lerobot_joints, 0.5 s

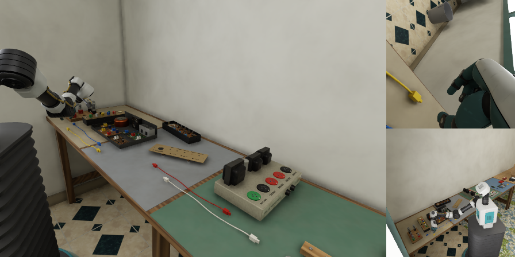R joints 52 4 59 50 -102 -121, 622 -128 79, 43 26 -87, -52 86 0, 18, tips 15 24 124, 15 70 125, 7 43 74, -10 40 66, -22 40 59. Torso joints 322. Base. Camera -784 -542 522, 90 -26 -35, -26 -97 5
{"j1.pos": 51.6, "j2.pos": 4.0, "j3.pos": 59.3, "j4.pos": 50.4, "j5.pos": -102.0, "j6.pos": -120.7, "grip.pos": 18, "thumb_x.pos": 14.5, "thumb_y.pos": 24.0, "thumb_z.pos": 123.9, "index_x.pos": 14.9, "index_y.pos": 69.9, "index_z.pos": 125.2, "middle_x.pos": 6.5, "middle_y.pos": 43.2, "middle_z.pos": 74.1, "ring_x.pos": -9.7, "ring_y.pos": 40.3, "ring_z.pos": 65.9, "little_x.pos": -21.7, "little_y.pos": 39.6, "little_z.pos": 59.3, "t1.pos": 322.3, "forward.pos": 0.0, "left.pos": 0.0, "turn_left.pos": 0.0}

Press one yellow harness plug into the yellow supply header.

{"j1.pos": 46.4, "j2.pos": 5.9, "j3.pos": 64.8, "j4.pos": 55.0, "j5.pos": -98.6, "j6.pos": -123.9, "grip.pos": 12, "thumb_x.pos": 15.5, "thumb_y.pos": 30.0, "thumb_z.pos": 122.9, "index_x.pos": 15.9, "index_y.pos": 63.9, "index_z.pos": 124.2, "middle_x.pos": 5.7, "middle_y.pos": 43.4, "middle_z.pos": 74.0, "ring_x.pos": -9.7, "ring_y.pos": 40.5, "ring_z.pos": 65.2, "little_x.pos": -20.7, "little_y.pos": 39.6, "little_z.pos": 58.3, "t1.pos": 322.3, "forward.pos": 0.0, "left.pos": 0.0, "turn_left.pos": 0.0}
